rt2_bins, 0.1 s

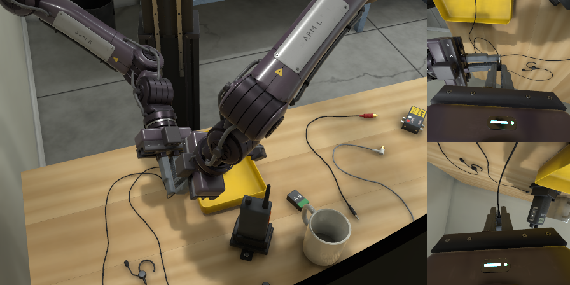R 434 16 908, 90 19 -38, -33 88 -33, 9. L 452 29 939, -23 -42 -88, 95 11 -30, 8. Base. Camera 992 48 1668, -66 5 -75, 6 100 2

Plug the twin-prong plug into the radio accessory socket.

0 128 128 128 128 128 128 198 128 128 128 128 128 128 255 128 128 128
